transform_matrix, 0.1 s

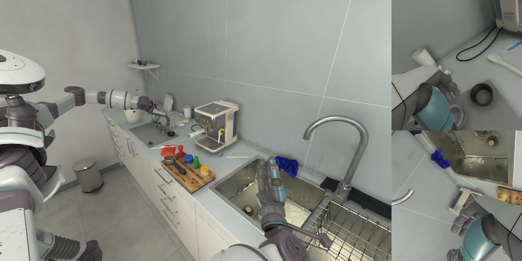R 682 -590 325, 52 49 70, 47 53 -71, 36, tips 21 30 153, 34 86 155, 9 86 155. L 816 409 81, -1 -1 -100, -100 -4 2, 74, tips 22 -11 153, 34 -105 155, 9 -105 154. Base. Camera 217 -811 696, 55 71 -45, 77 -63 -5
right matrix: 0.715 0.469 0.519 0.682 -0.698 0.527 0.485 -0.590 -0.046 -0.709 0.704 0.325; gripper: 0.036; thumb: 0.021 0.030 0.153; index: 0.034 0.086 0.155; middle: 0.009 0.086 0.155
left matrix: 0.042 -0.999 -0.015 0.816 -0.999 -0.041 -0.013 0.409 0.013 0.015 -1.000 0.081; gripper: 0.074; thumb: 0.022 -0.011 0.153; index: 0.034 -0.105 0.155; middle: 0.009 -0.105 0.154
base: 0.000 0.000 0.000

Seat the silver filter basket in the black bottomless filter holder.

right matrix: 0.715 0.469 0.519 0.682 -0.698 0.527 0.485 -0.590 -0.047 -0.709 0.704 0.325
left matrix: 0.102 -0.995 0.000 0.830 -0.995 -0.102 0.000 0.439 0.000 0.000 -1.000 0.067
